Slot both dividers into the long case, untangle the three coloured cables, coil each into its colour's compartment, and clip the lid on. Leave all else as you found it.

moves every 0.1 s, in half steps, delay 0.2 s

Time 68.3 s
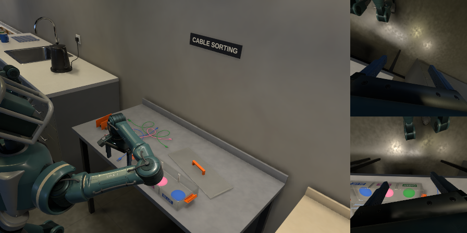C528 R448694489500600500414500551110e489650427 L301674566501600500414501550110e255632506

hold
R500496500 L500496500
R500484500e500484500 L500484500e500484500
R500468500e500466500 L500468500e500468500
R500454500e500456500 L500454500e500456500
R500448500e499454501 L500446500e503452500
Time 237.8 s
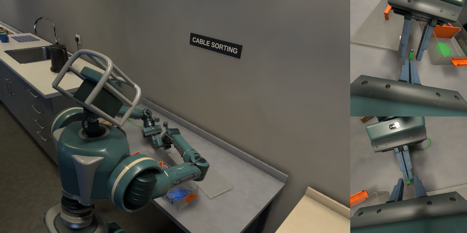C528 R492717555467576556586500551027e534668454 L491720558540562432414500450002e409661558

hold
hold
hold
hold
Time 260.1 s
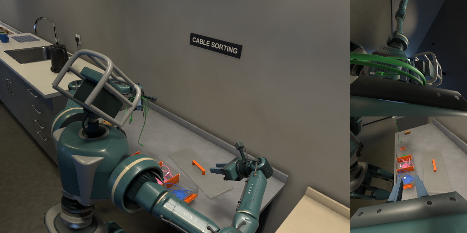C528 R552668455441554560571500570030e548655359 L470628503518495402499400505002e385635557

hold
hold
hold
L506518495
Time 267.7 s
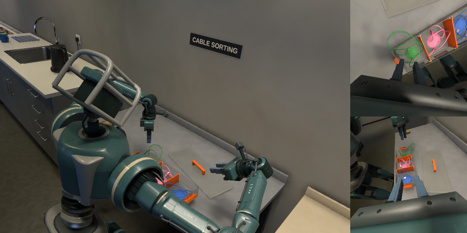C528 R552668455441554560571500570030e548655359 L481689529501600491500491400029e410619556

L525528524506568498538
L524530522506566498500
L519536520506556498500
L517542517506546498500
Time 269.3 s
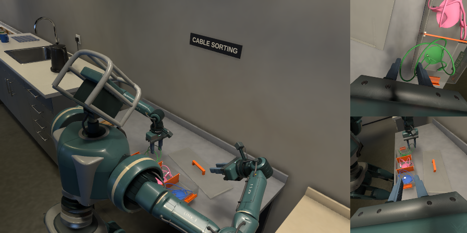C528 R552668455441554560571500570030e548655359 L489711537500600500425500434037e421632557

L500500500500500500490
L500500500500500500490
L500500500500500500493
L500500500500500500493
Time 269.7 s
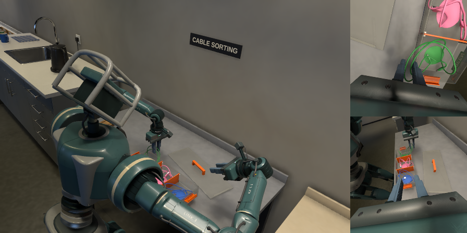C528 R552668455441554560571500570030e548655359 L489711537500600500425500434014e421632557

L500500500500500500495
hold
hold
hold
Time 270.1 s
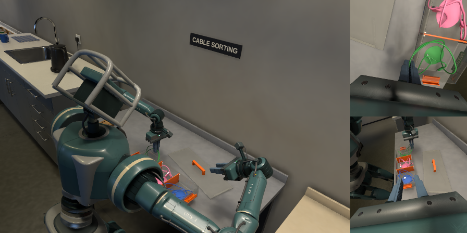C528 R552668455441554560571500570030e548655359 L489711537500600500425500434003e421632557

hold
hold
hold
hold
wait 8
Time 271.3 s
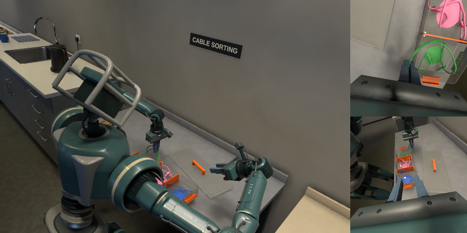C528 R552668455441554560571500570030e548655359 L489711537500600500425500434003e421632557

hold
hold
hold
hold
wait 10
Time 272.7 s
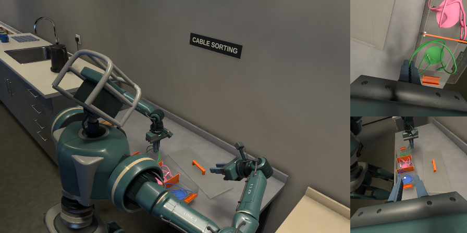C528 R552668455441554560571500570030e548655359 L489711537500600500425500434003e421632557

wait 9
L497486497500492500500e494486499
L492474494500482500500e489478499
L483478486500464500500e486478499
L475492479500448500500
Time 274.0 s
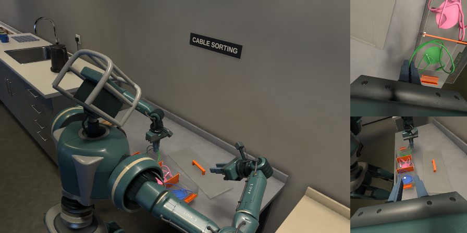C528 R552668455441554560571500570030e548655359 L489709537500600500428500431003e420631557

L471498475500438500500
L470500473498436501500
L471506475498436501500
L474514475498434501500
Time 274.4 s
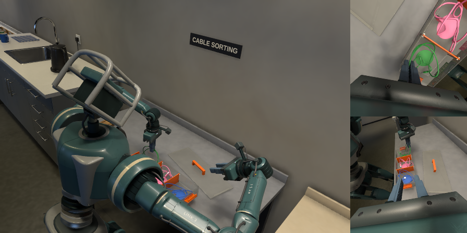C528 R552668455441554560571500570030e548655359 L484708532500600500458500409003e417627557

L476526478500434500500
L478538480500434500500
L480548483498438501500e507514502
L483550486498444501500
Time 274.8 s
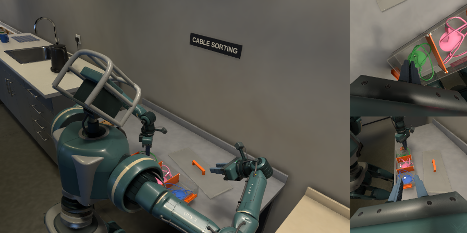C528 R552668455441554560571500570030e548655359 L478712527500600500505500400003e415628557

L487542487500456500500
L492528491500470500513
hold
L500504500500496500500
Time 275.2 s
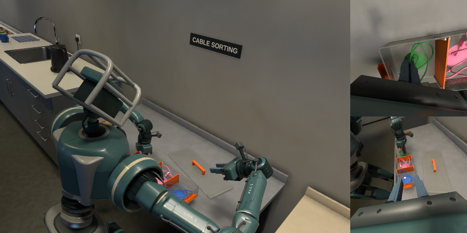C528 R552668455441554560571500570030e548655359 L475721525500600500540500408003e416631558

L500500500
hold
hold
hold
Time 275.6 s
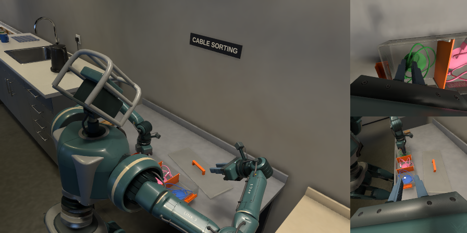C528 R552668455441554560571500570030e548655359 L475722524500600500544500410016e417632558

hold
L500484500
L500464500
L500440500
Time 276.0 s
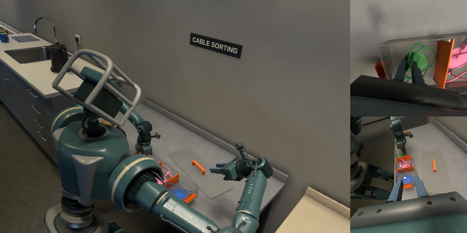C528 R552668455441554560571500570030e548655359 L475722524500600500544500410016e416632558

L500424500
L504408499e480452491
L510404497e491452486
L515410493e497456487
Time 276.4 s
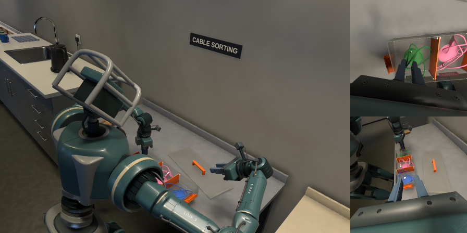C528 R552668455441554560571500570030e548655359 L475708524500600500544500410016e413627557

L515424493
L512444495
L507464496
L504484499
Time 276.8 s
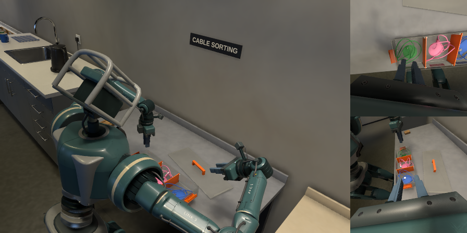C528 R552668455441554560571500570030e548655359 L478690523500600500544500410016e411618555

hold
L500500500
hold
hold
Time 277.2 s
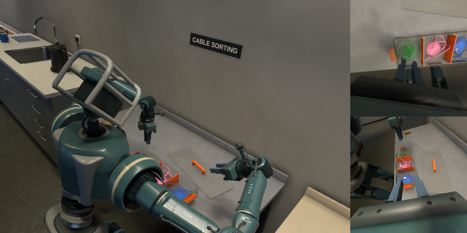C528 R552668455441554560571500570030e548655359 L478687523500600500544500410016e412616554

hold
R501512523497502497504 L491506511499510490484
R500526550491506492500 L478510521498524478500
R498544582484508487500 L466516534495538465500
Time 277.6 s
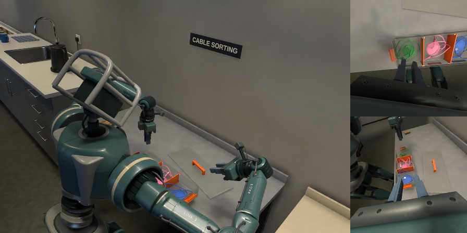C528 R552669456441554560571500570030e548655359 L478687523501600500543499410016e411616554

R499556605477510482500 L458518540493546457500
R499564621476512481500 L452518543491552452500
R499566623475512479500 L451518544491554452500
R499564618475512479500 L451516544493552454500
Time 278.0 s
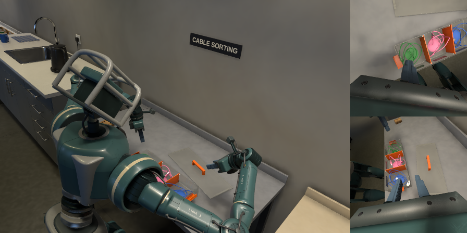C528 R552679474450567555575502566034e553662373 L471690530526596491514487402000e389626557

R501562614476514481500 L451516541494550455500
R502560608476512481500 L451514538495548457500
R502556602479512481500 L451514538495548457500
R502546584484510484500 L450514540494550455500
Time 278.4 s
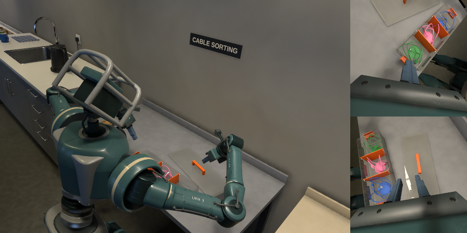C528 R552692499465582546581502559034e557667400 L460694539549582471472484405000e360641548

R502536561488508489500 L445516541493552454500
R503520534492504494500 L453512531495544460500
R502508514 L467506523498532470500
L482502513499520483500
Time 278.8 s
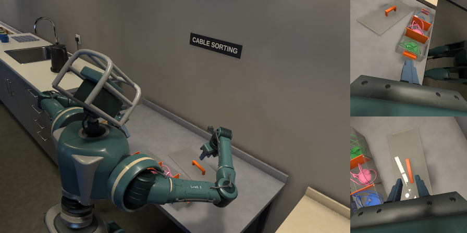C528 R552701515475589537584501554034e555666420 L449697547559562448438493422000e352645541

hold
hold
hold
R495518504 L500500500
